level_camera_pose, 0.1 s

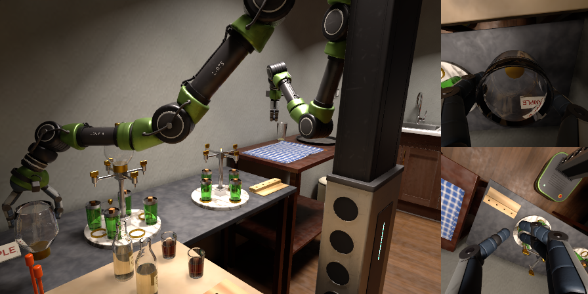R 269 202 1484, 0 100 0, -17 0 -99, 15, tips 0 -16 145, 12 16 147, -12 15 147. L -514 402 777, 0 100 0, -81 0 -59, 91, tips 0 55 145, 12 -53 147, -12 -53 147. Base. Camera 608, 0 23 97, 100 -2 0
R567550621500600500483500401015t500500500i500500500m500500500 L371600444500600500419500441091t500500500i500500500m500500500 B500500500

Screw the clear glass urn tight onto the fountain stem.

R568550621500600500483500401014i500499500 L371599446500600500419500442076t500471498i500524499m500523499
